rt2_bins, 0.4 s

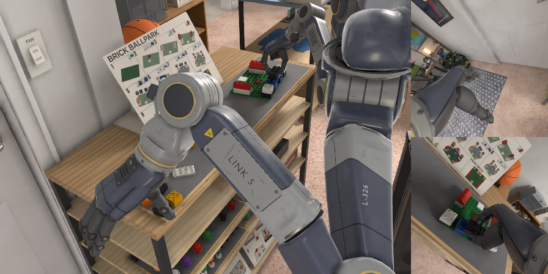R 309 -527 76, 0 0 -100, 99 -15 0, 26, tips 15 26 124, 24 67 125, 6 66 125, -10 43 55, -22 42 51. L 401 411 296, 0 0 -100, -82 -57 0, 96, tips 15 12 123, 21 -106 124, 4 -106 125, -13 -107 122, -28 -104 102. Base. Camera 144 747 755, 27 -75 -60, -96 -28 -9

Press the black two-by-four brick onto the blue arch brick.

0 128 128 123 128 128 128 226 130 140 120 127 121 125 128 122 124 128 128 128 128 128 128 128 128 128 128 128 128 0 128 128 128 128 128 128 128 128 128 128 128 128 128 128 128 128 128 128
